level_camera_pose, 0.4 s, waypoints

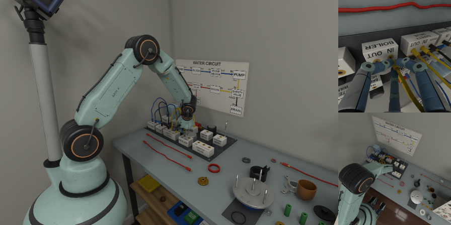R 65 510 940, -7 87 49, -16 -49 85, 7, tips 0 -11 145, 10 5 146, -12 7 146. Base. Camera 590, -2 38 93, 100 5 0
R516628485493587549484451585007t500500500i500500500m500500500 B500500500

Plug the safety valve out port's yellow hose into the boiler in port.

R517629486493587549484451585014t499519489i472488479m528486479
